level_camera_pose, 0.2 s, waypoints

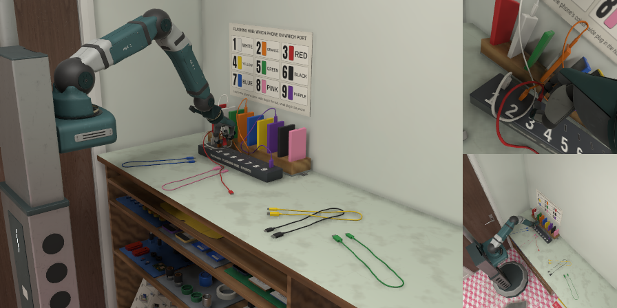R -35 669 2132, -5 99 15, 79 -5 62, 5, tips 18 33 107, 18 59 108, 6 45 63. Base. Camera 732, 0 32 95, 100 1 0
R491667783495599515579495562005t500500500i500500500m500500500 B500500500

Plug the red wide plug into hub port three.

R491667784495599515579495562000t501512494i502489494
